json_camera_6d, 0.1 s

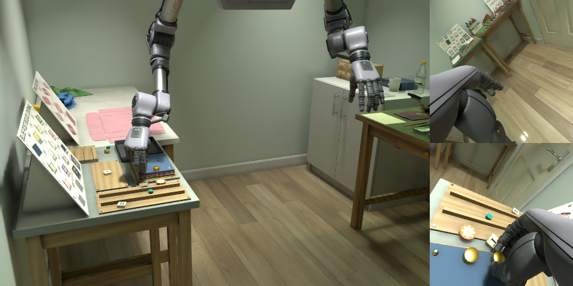R -243 83 1409, 0 94 34, -9 34 -94, 13, tips 16 33 124, 22 62 125, 5 61 124, -12 43 55, -28 40 51. L 466 -129 1347, 0 94 33, -8 -33 94, 96, tips 15 12 123, 26 -105 124, 5 -106 125, -16 -106 122, -40 -102 103. Base. Camera 595, 0 -94 -33
{"right": {"position": [-0.243, 0.083, 1.409], "rotation": [0.996, 0.029, -0.085, -0.089, 0.342, -0.935], "gripper": 0.013, "thumb": [0.016, 0.033, 0.124], "index": [0.022, 0.062, 0.125], "middle": [0.005, 0.061, 0.124], "ring": [-0.012, 0.043, 0.055], "little": [-0.028, 0.040, 0.051]}, "left": {"position": [0.466, -0.129, 1.347], "rotation": [-0.997, 0.027, -0.072, -0.077, -0.333, 0.940], "gripper": 0.096, "thumb": [0.015, 0.012, 0.123], "index": [0.026, -0.105, 0.124], "middle": [0.005, -0.106, 0.125], "ring": [-0.016, -0.106, 0.122], "little": [-0.040, -0.102, 0.103]}, "base": [0.000, 0.000, 0.000]}

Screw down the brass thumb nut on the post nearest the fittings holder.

{"right": {"position": [-0.243, 0.083, 1.409], "rotation": [0.953, 0.106, -0.284, -0.303, 0.322, -0.897], "gripper": 0.000, "thumb": [0.017, 0.042, 0.121], "index": [0.021, 0.056, 0.123], "middle": [0.005, 0.056, 0.123], "ring": [-0.012, 0.042, 0.056], "little": [-0.027, 0.040, 0.051]}, "left": {"position": [0.466, -0.129, 1.347], "rotation": [-0.997, 0.026, -0.072, -0.077, -0.333, 0.940], "gripper": 0.096, "thumb": [0.015, 0.012, 0.123], "index": [0.026, -0.105, 0.124], "middle": [0.005, -0.106, 0.125], "ring": [-0.016, -0.106, 0.122], "little": [-0.040, -0.102, 0.103]}, "base": [0.000, 0.000, 0.000]}
